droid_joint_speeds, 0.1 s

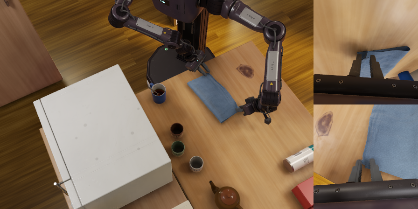R joints 87 -12 -115 99 -26 -13 -68, 230 280 744, -10 63 -77, 98 -8 -20, 18. L joints 99 87 -123 67 -78 43 -49, 333 532 744, 3 -57 -82, 89 -35 27, 18. Torso joints 603. Camera 1174 689 2353, -36 -29 -89, -54 84 -6

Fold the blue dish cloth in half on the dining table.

[0.05, 0.02, 0.06, 0.05, -0.05, 0.01, 0.04, 0.84, 0.06, 0.04, 0.05, 0.03, -0.11, -0.06, -0.02, 0.84, 0.000]
